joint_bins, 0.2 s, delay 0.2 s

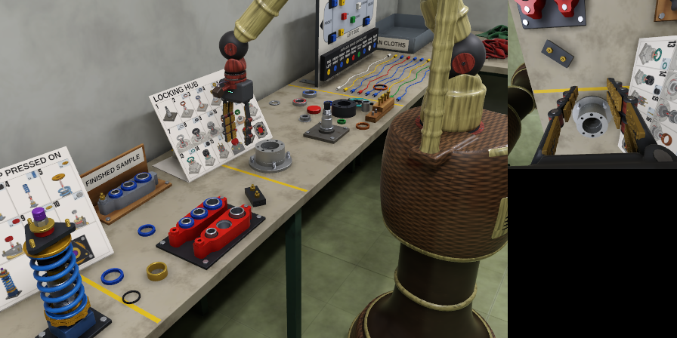R joints -41 25 27 86 1 42 115, 491 400 161, 0 1 -100, 97 25 0, 54. Torso joints 258. Base. Camera -621 1229 799, 69 -54 -48, -64 -77 -5

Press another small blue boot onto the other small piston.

145 125 129 131 128 126 111 104 128 128 128 128
